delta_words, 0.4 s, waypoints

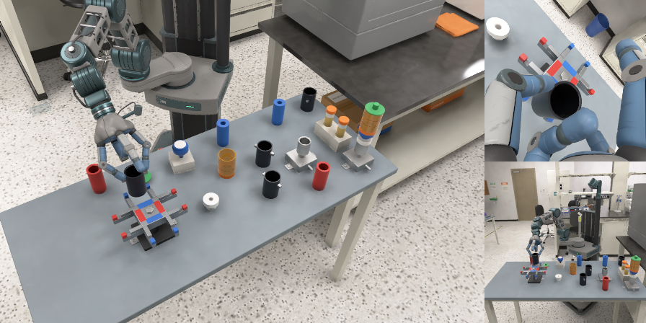R -259 863 774, 46 67 -59, -80 2 -60, 47, tips 0 -33 158, 93 0 158, 0 33 157, 24 0 98. Base. Camera 1055, 3 73 69, 100 -4 0

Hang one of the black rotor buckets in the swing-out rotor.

R right 1 down 28 tipaway 1 close 15t500506498i500500500m500491497r500500500
